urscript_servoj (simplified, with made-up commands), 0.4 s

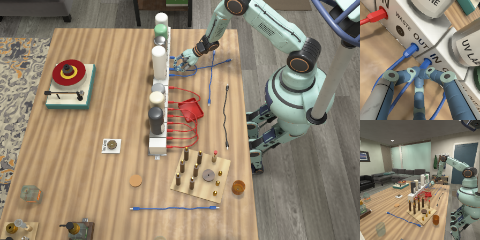R joints 29 50 111 -52 -40 98, 545 -188 49, 72 14 -68, 30 -95 12, 0, tips 0 -7 145, 1 3 141, -11 4 145. Torso joints 285. Base. Camera 505 964 1469, 1 -50 -87, -100 -1 0
servoj([0.5023, 0.8707, 1.9297, -0.9015, -0.6968, 1.7022])
rq_move(255)
set_thumb([0.000, -0.007, 0.145])
set_index([0.001, 0.003, 0.141])
set_middle([-0.011, 0.004, 0.145])
set_torso([0.285])
set_base([0.000, 0.000, 0.0000])

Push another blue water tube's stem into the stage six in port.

servoj([0.5071, 0.8693, 1.9443, -0.8916, -0.7111, 1.6838])
set_thumb([0.000, 0.006, 0.138])
set_index([-0.003, -0.002, 0.138])
set_middle([0.009, -0.005, 0.131])
set_base([0.000, 0.000, 0.0001])
